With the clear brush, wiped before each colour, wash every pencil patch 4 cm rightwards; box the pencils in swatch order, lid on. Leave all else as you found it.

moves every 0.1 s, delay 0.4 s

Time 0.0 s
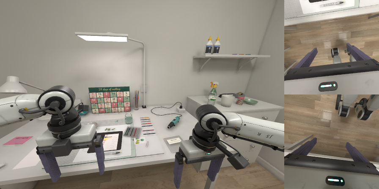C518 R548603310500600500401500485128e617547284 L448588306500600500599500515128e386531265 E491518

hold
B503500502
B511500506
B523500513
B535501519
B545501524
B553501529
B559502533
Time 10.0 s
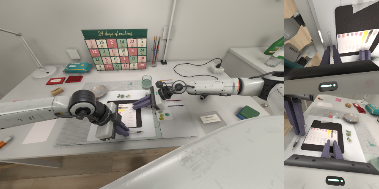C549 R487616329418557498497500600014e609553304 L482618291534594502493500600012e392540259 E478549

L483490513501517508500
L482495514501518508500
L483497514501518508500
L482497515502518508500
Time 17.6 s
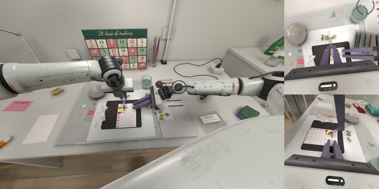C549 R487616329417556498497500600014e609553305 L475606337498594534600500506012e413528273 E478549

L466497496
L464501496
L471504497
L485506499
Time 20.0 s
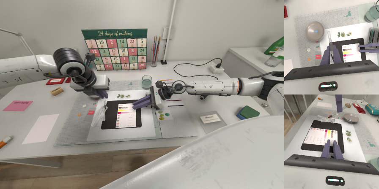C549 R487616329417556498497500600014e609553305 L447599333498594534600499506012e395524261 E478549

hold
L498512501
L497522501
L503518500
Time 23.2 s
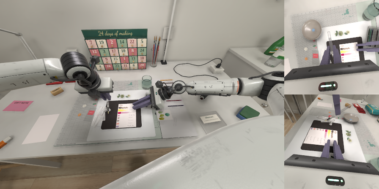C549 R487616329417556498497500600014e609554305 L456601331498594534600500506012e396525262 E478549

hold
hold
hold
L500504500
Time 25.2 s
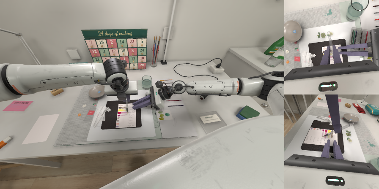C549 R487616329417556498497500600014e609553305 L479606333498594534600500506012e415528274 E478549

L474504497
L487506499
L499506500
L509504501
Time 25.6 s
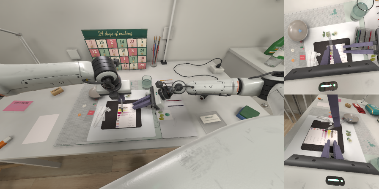C549 R487616329417556498497500600014e609554305 L470603331498594534600500506012e409527271 E478549

L515502501
L520500502
L524500502
L525500501
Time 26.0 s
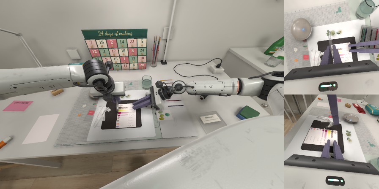C549 R487616329417556498497500600014e609553305 L466606331498594534600500506012e404528268 E478549

L522500501
L512496501
L499491501
L481487500
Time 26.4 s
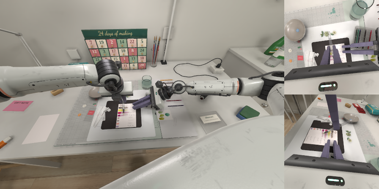C549 R487616329417556498497500600014e609554305 L475606332498594534600500506012e410528272 E478549

L467487500
L456488500
L450490500
L447495500e466494474
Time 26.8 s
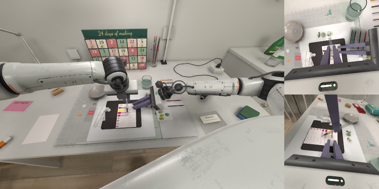C549 R487616329417556498497500600014e609553305 L478603332498594534600500506012e415528274 E478549

L448500500e469498474
L453504499
L462506500
L478505500
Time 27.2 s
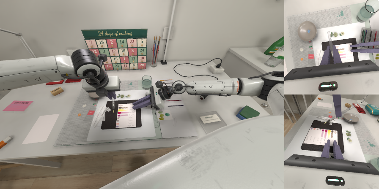C549 R487616329417556498497500600014e609553305 L458598332498594534600499506012e401525266 E478549

hold
hold
hold
hold
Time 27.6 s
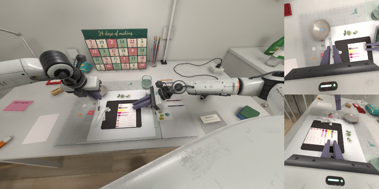C549 R487616329417556498497500600014e609553305 L440600332498594534600499506012e390526256 E478549

hold
L498512500
L497522500
L503517500
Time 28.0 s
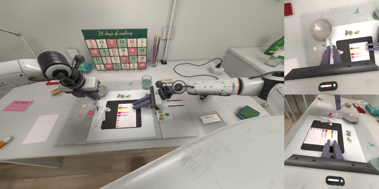C549 R487616329417556498497500600014e609553305 L439600331498594534600500506012e389526255 E478549

L511506500
L518500500
L517500500
L503500500
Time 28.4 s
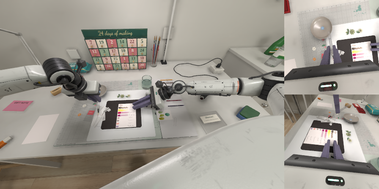C549 R487616329417556498497500600014e609553305 L438606331498594534600500506012e389528255 E478549

L487500500
L479500500
L482500501
L497501501
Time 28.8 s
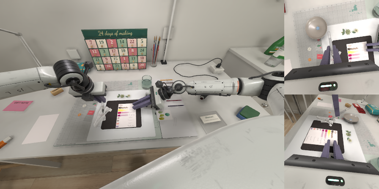C549 R487616329417556498497500600014e609553305 L445606331498594534600500506012e392529258 E478549

L513501500
L520500500
L518500500
L503500500
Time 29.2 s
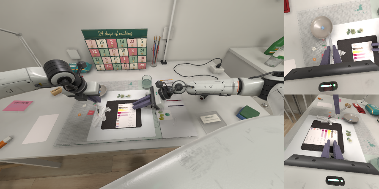C549 R487616329417556498497500600014e609553305 L438606332498594534600500506012e388529255 E478549

L488500500
L480500500
L482500500
L496500500
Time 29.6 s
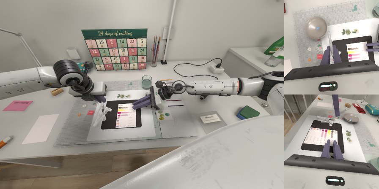C549 R487616329417556498497500600014e609553305 L445606332498594534600500506012e391529258 E478549

L512500500
L520500500
L520498500
L512489500
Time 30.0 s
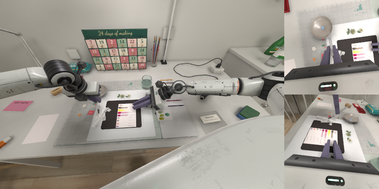C549 R487616329417556498497500600014e609553305 L438606332498594534600500506012e388529255 E478549

L506479500
L518483497e509486506
L536495492e518491515
L545508490
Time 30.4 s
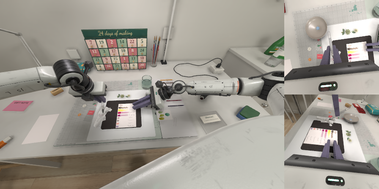C549 R487616329417556498497500600014e609553305 L445605331498594534600500506012e392529258 E478549

L543514491
L526511495
L509503499
hold
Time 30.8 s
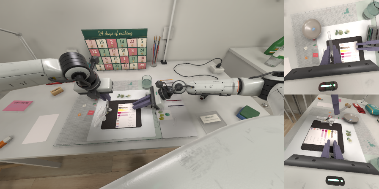C549 R487616329417556498497500600014e609554304 L456600329498594534600500506012e396525262 E478549

hold
L500504500
L501508501
L507506502
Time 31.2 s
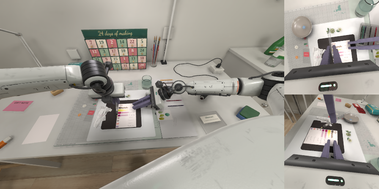C549 R487616329417556498497500600014e609554305 L465604327498594534600500506012e403526267 E478549

L510502502
L500500502
L489500503
L496500502
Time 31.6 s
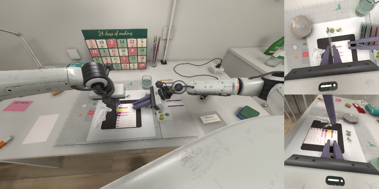C549 R487616329417556498497500600014e609554305 L466606328498594534600500506012e403527267 E478549

L512500501
L523500501
L525500501
L525500501
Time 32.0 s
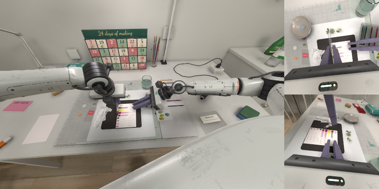C549 R487616329417556498497500600014e609554305 L465606329498594534600500507012e404528268 E478549

L522499501
L512496501
L499492499
L481493497
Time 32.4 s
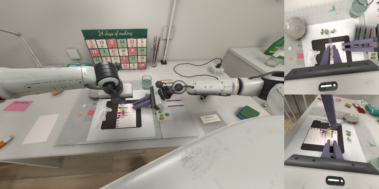C549 R487616329417556498497500600014e609553305 L474606329498594534600500506012e409528271 E478549

L468497496
L467502497
L475505498
L488506498
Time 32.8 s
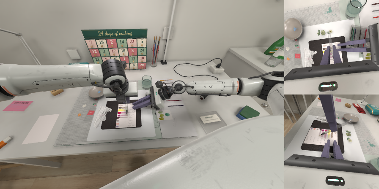C549 R487616329417556498497500600014e609554305 L478604329498594534600500506012e413527273 E478549

L499506500
L508504501
L513502501
L519500502
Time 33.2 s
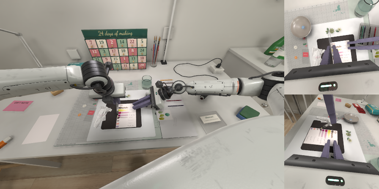C549 R487616329417556498497500600014e609553305 L465605327498594534600499506012e403527267 E478549

L523500502
L525500502
L522499502
L512495501
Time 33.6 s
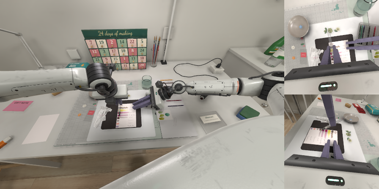C549 R487616329417556498497500600014e609553305 L469606328498594534600500506012e405528269 E478549

L499491500
L482488501
L467487503
L456488504
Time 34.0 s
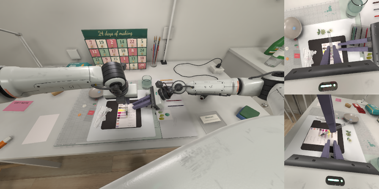C549 R487616329417556498497500600014e609553305 L479606328498594534600500506012e413528273 E478549

L450490504
L447495504
L448500505
L454504504
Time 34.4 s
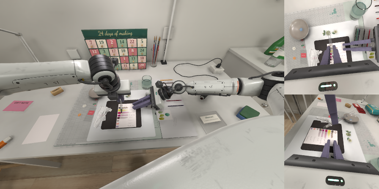C549 R487616329417556498497500600014e609554305 L469600329498594534600500506012e408526270 E478549

L462506503
L478505502
hold
L500500500500500501500
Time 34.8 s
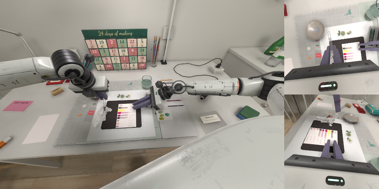C549 R487616329417556498497500600014e609554305 L447599331498594534600499506012e393526260 E478549

hold
L500502500
L498512501
L498521501
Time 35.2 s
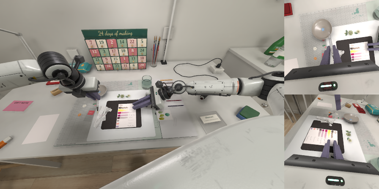C549 R487616329417556498497500600014e609553305 L439600332498594534600500506012e388527255 E478549

L504516500
L512506500
L517500500e508496508
L516500500
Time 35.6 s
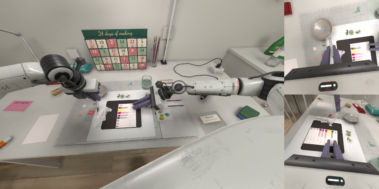C549 R487616329417556498497500600014e609554305 L438604332498594534600500506012e388528255 E478549

L503500500
L487500500
L480500500
L482500500
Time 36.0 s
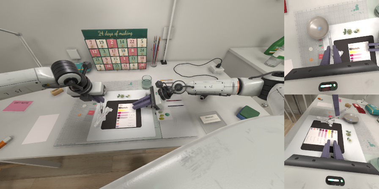C549 R487616329417556498497500600014e609553305 L444606332498594534600500506012e391530257 E478549

L497500500
L512500501
L520500501
L518500500
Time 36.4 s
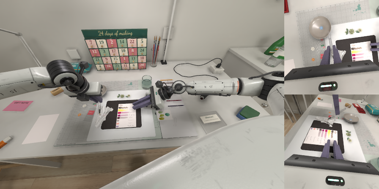C549 R487616329417556498497500600014e609553305 L439606331498594534600500506012e389529256 E478549

L504500499
L488500500
L480500501
L481501500
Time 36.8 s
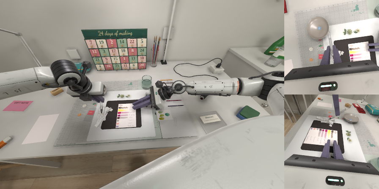C549 R487616329417556498497500600014e609553305 L443606332498594534600500506012e391529257 E478549

L496501500
L513500500
L521500500
L519498500
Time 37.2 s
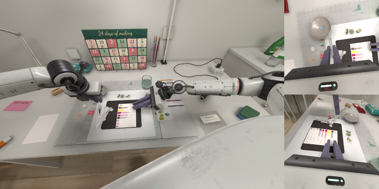C549 R487616329417556498497500600014e609553305 L439606332498594534600500506012e389530256 E478549

L511488500
L506479499
L519484493
L537495485
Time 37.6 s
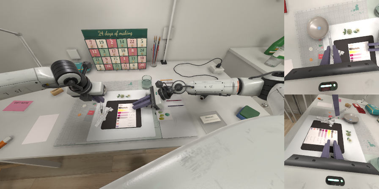C549 R487616329417556498497500600014e609553305 L444606331498594534600500506012e390530257 E478549

L546507482
L543513483e522501518
L526511489e514501511
L509504496e504500503
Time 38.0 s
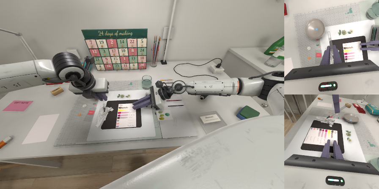C549 R487616329417556498497500600014e609553305 L451600329498594534600500506012e393527259 E478549

hold
hold
L500504501
L502507501
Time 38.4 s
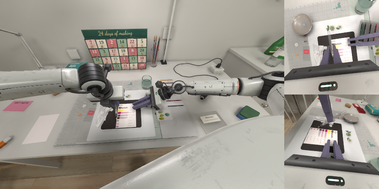C549 R487616329417556498497500600014e609553305 L465604323497594534600501506012e401527266 E478549

L507506502
L510502503
L499500503
L489500502
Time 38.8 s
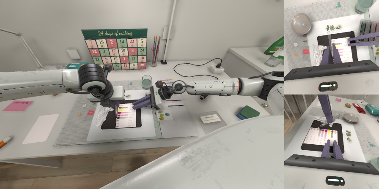C549 R487615329417556498497500600014e609553305 L465605323498594534600500506012e401527266 E478549

L497500501
L512500501
L522500501
L524500501
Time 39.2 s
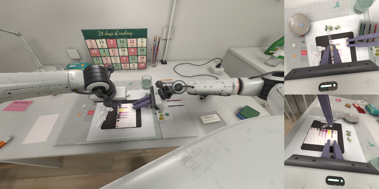C549 R487615329417556498497500600014e609553305 L466606324498594534600500506012e403528268 E478549

L524500501
L522499501
L513496501
L500493499
